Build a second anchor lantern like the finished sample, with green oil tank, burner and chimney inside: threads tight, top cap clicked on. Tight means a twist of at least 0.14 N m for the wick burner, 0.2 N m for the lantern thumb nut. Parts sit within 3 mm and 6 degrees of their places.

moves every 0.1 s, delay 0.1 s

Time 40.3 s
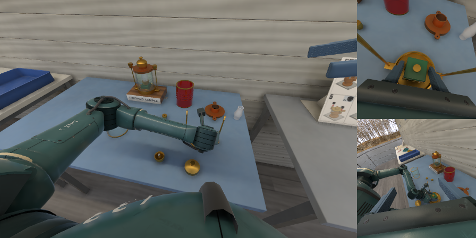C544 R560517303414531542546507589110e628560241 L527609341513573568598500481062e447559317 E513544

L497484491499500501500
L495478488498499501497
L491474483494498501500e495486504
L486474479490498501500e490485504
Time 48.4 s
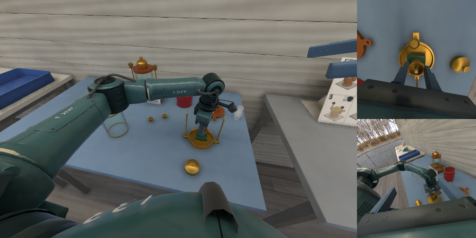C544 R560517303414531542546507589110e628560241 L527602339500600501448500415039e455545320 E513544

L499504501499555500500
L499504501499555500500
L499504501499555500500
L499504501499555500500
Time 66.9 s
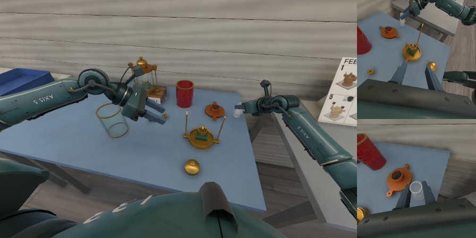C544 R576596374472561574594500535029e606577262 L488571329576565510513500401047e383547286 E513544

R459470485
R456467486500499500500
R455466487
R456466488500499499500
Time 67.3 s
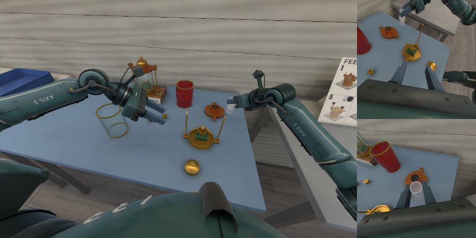C544 R559583368471561574593500536029e605576264 L488571329576565510513500401047e383547286 E513544

R456468486500498500500
R457471482
R461482474499499500500
R466493467500499499500
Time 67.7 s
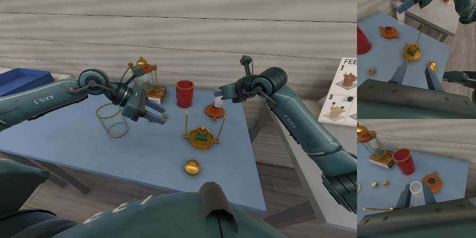C544 R541569361470561573592500538029e599573271 L488571329576565510513500401047e383547286 E513544

R475508460500498499500
R483520456
R491527456
R495528461
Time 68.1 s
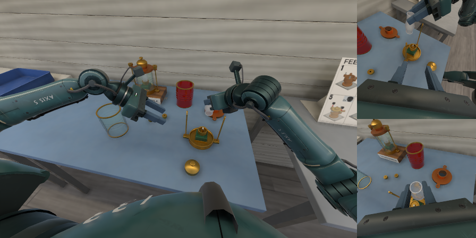C544 R530571345469561573592499539029e598578269 L488571329576565510513500401047e383547286 E513544

R499522472499499500500
R500515482e504511484
R500507492
R500502497500500500500
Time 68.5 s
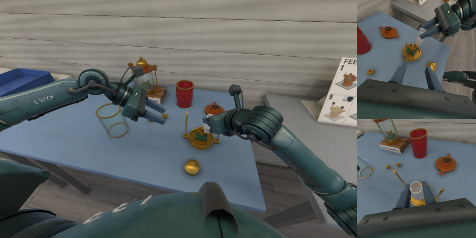C544 R529580332469561572592499540029e601584259 L488571329576565510513500401047e383547286 E513544

R500500500
hold
R500500502
R497500506
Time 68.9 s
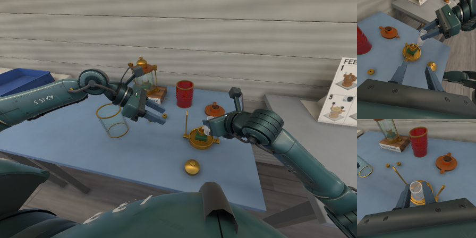C544 R529581331469561572592499540029e601585259 L488571329576565510513500401047e383547286 E513544

R494500512
R493501516
R493501516
R495501511
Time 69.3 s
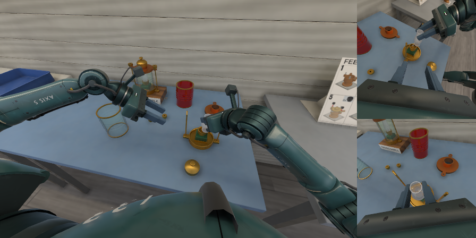C544 R527581336469561572592499540029e599585262 L488571329576565510513500401047e383547286 E513544

R497502506
R499506503
R499510501
R500512500
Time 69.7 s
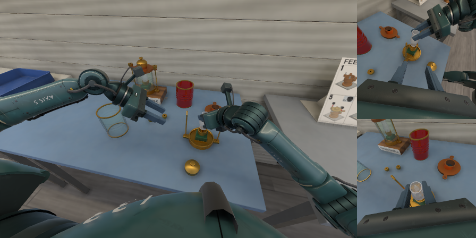C544 R525582339469561572592499540029e597585263 L488571329576565510513500401047e383547286 E513544

R500512499
R501512499
R501512500
R500508500
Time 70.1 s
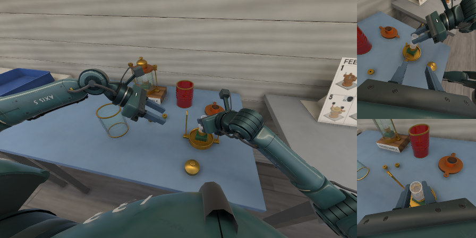C544 R525587339469561572592499540029e597587261 L488571329576565510513500401047e383547286 E513544

hold
hold
R500503500499500499519
hold
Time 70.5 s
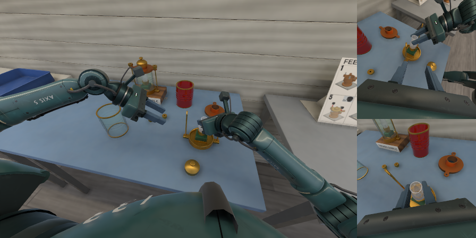C544 R525588339468561573592499540029e597587260 L488571329576565510513500401047e383547286 E513544

hold
hold
hold
hold
R501495498 L494500502500498500500
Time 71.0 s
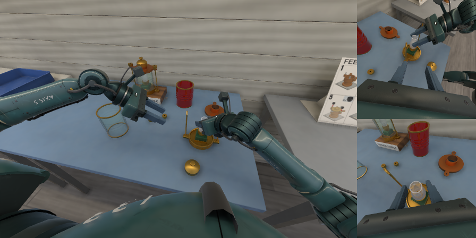C544 R525589339469561572592499540048e597587260 L488571329576565510513500401047e383547286 E513544

R502489495 L487500505500496500540
R504479491 L475499509499492500540
R506470487500499500500 L464498512499488500540
R510462482500497500500 L456498515500485500540
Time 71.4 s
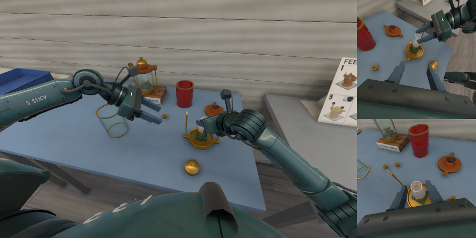C544 R526585337469562572592499540048e598586261 L483571331575565514519500402060e380545281 E513544

R514460477499495500500 L452499517500484500540
R522462474498493500500 L451500519500483501500
R530467473498492500500 L451501520500483501500
R539472474498491500500 L451502519500483501500
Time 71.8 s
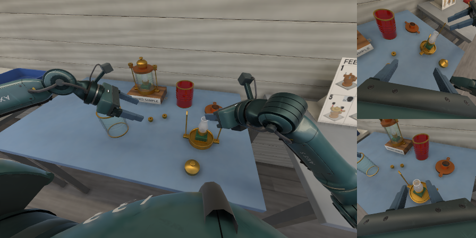C544 R532569328464562570589499546048e605579261 L463571338570565531541500409096e373536267 E513544

R544476477499491500500 L450503519500483501500
R545479480499492501500 L450505519499483500500
R542481483499494501500 L451507518499484500500
R532485489499496500500 L454508517500485501500
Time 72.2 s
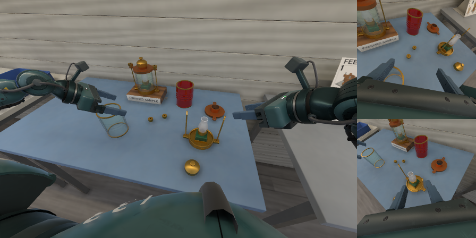C544 R550558318457563564582499557048e620571248 L442572346560565547562500422109e370529256 E513544

R520490494499497500500 L459508515500486501500e499496490
R509495498 L469507510500490501500
R503499499 L481504506500494501500
R501500500 L491503503500497500500
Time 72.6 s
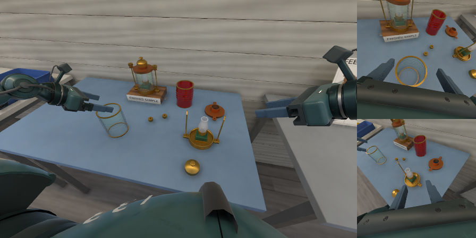C544 R559554315454564561580500560048e625566241 L425574352549565557576500435109e370526252 E513544

hold
L500500500500499500500
hold
hold
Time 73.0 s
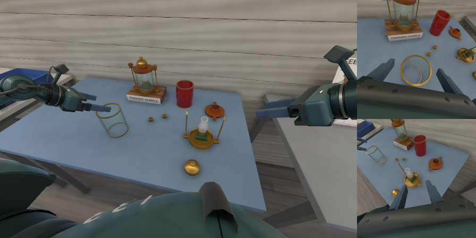C544 R559554315454564561580500560048e625566240 L422575352548566559578500437109e370526252 E513544

L505502503
L510504506
L510507506
L506509504
